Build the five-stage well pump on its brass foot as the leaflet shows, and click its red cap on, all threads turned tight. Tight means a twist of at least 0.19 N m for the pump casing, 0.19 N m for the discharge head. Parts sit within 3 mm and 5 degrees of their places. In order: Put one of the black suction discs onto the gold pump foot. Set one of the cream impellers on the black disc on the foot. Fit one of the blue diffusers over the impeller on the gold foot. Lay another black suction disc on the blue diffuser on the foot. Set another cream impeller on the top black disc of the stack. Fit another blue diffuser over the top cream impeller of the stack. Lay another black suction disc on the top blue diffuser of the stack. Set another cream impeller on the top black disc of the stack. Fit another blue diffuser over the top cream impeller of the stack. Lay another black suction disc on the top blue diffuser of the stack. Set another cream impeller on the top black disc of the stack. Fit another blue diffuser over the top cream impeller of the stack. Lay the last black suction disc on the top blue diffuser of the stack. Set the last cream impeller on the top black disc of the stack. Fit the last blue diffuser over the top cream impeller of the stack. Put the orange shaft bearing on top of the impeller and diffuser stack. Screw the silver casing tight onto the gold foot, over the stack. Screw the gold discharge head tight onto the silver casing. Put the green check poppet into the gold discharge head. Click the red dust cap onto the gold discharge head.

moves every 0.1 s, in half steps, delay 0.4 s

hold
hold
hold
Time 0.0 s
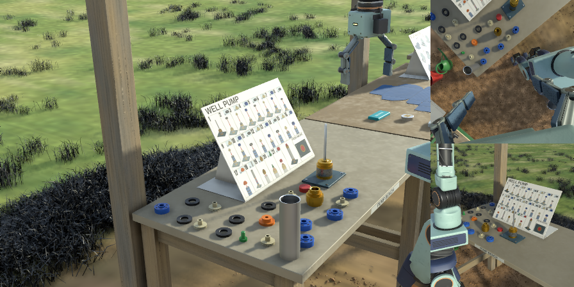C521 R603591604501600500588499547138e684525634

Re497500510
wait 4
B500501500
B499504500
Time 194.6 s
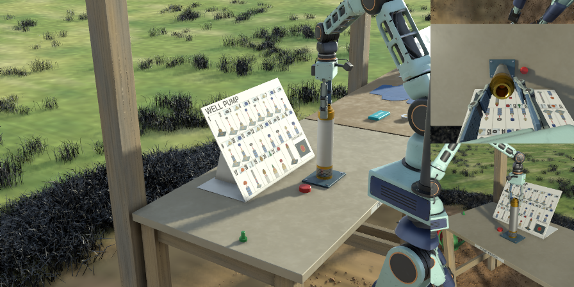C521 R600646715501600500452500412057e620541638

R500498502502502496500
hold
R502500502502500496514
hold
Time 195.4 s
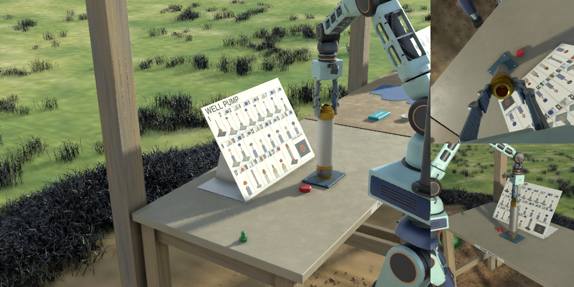C521 R600646715501600501407501464065e615542636

R500506496496466502500
R500504498496434502500
R500502500498408502500
R500500500500398502500
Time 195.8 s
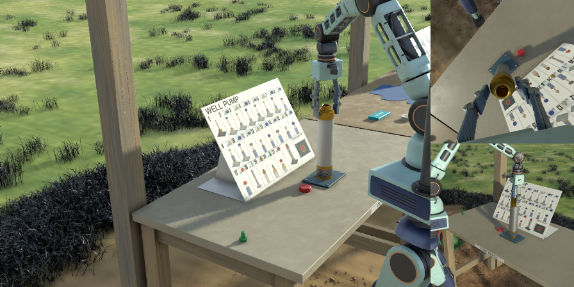C521 R600647715502600501407502462071e615542636

R500500498500396502500
R500500500500392502500
R500500500500394502500
R500500500500394500500
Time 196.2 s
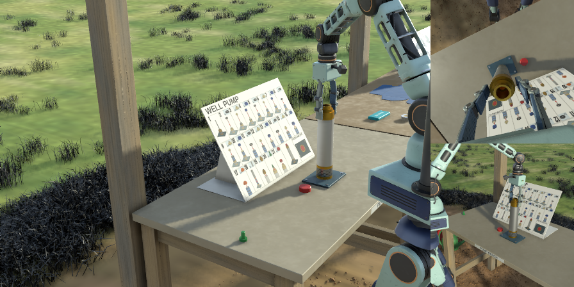C521 R600647715501600499434500425071e618542638

R500500500500396500500
R498500500498396502500
R500500500498394502500
R500500500500394502500
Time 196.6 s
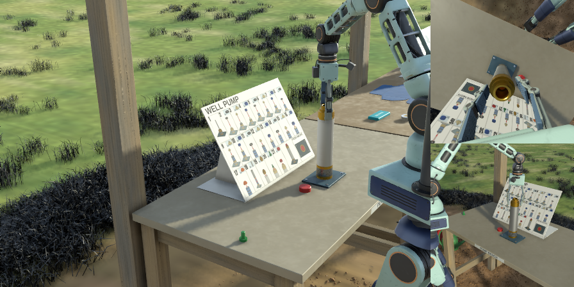C521 R600647714500600499509499400071e623541639

R500500500500394502500
R500500500500396502500
R500500500498394502500
R500500498498394502500
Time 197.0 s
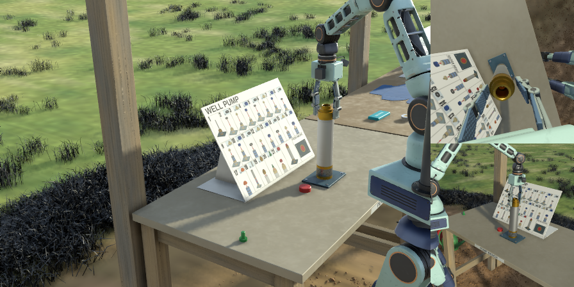C521 R600647714501600499577499436071e627541641

R500500500500394502500
R500502500500394502500e527504511
R500502500500396502500
R500500500500394502500
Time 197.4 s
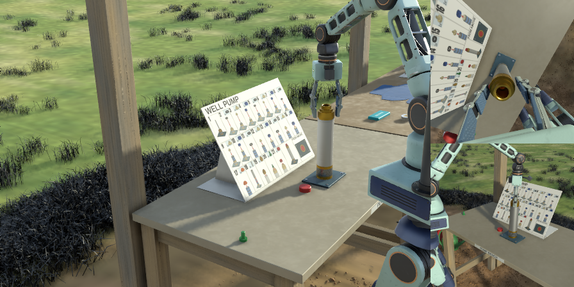C521 R600647714501600499598500521071e633541643

R500500498500396502500
R500500500500394502500
R500500500500396502500
R500500500500394502500
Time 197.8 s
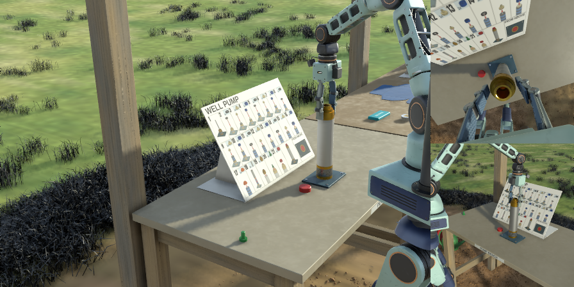C521 R600647715501600499561500580071e637541645

R500500498500394502500
R500500500500394502500
R500500500500394502500
R500500500500394502500
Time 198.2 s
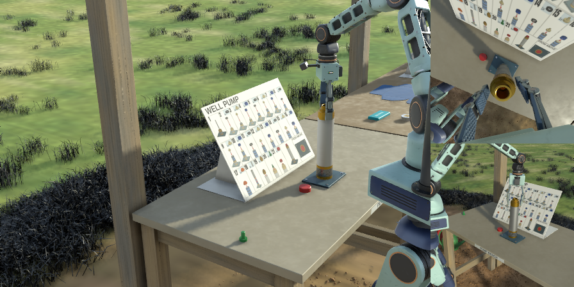C521 R600647714500600499486501599071e642542647

R500500500500394502500
R500500500502396502500e530514516
R500500500502396502500
R500500500500396502500
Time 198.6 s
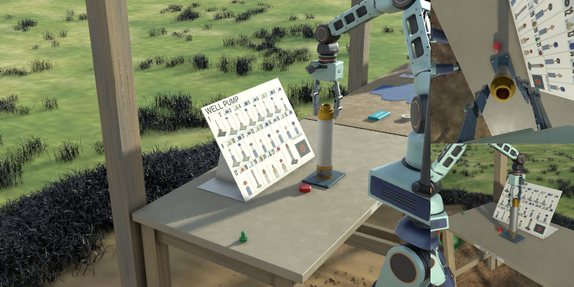C521 R600647714501600499419501559071e647544650

R500500500500404502500e530520520
R500500500500440502500
R500500500500480500500
R498500500
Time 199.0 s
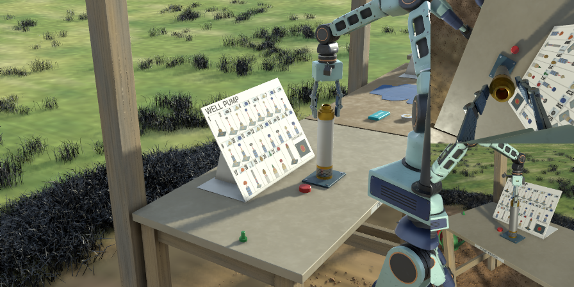C521 R600647714501600500402501482071e653547653

R498500500500500500500
hold
R500500500500500500478
hold
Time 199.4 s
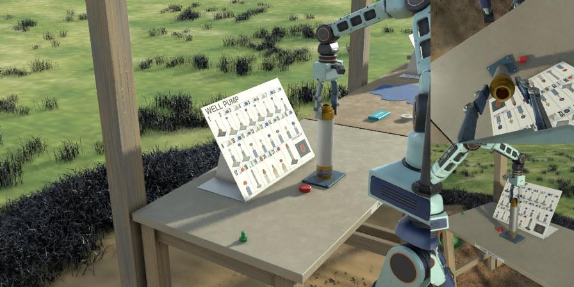C521 R600647715501600500420500439071e657549655

hold
hold
hold
hold
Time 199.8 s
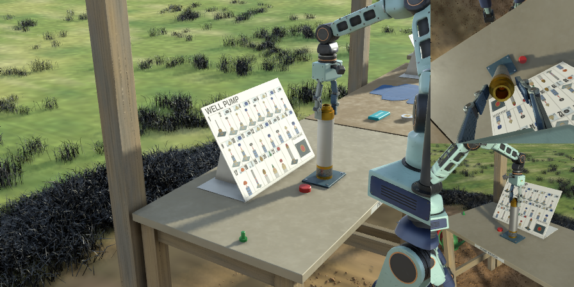C521 R600647715501600500421500439064e657549655

R498500498498508500500
R498500498498546500500
R498500498500586500500
R498500498500608500500
